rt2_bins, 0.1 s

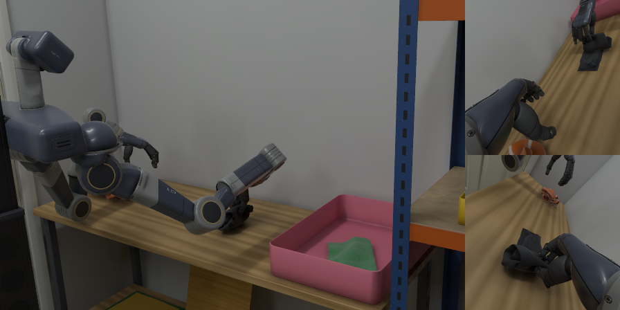R 580 -165 863, 0 13 -99, -3 99 13, 3, tips 15 35 124, 24 54 124, 3 52 126, -12 49 122, -28 88 110. L 466 187 963, 12 -6 -99, -90 41 -14, 70, tips 15 -4 124, 21 -89 125, 4 -89 125, -13 -90 122, -28 -91 108. Base. Camera -558 -1392 1522, 65 71 -28, 73 -69 -5

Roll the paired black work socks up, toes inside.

0 128 135 130 116 126 135 255 128 128 128 128 128 128 128 127 129 128 127 128 129 129 128 128 128 128 128 128 128 70 128 128 128 128 128 128 128 128 128 128 128 128 128 128 128 128 128 128
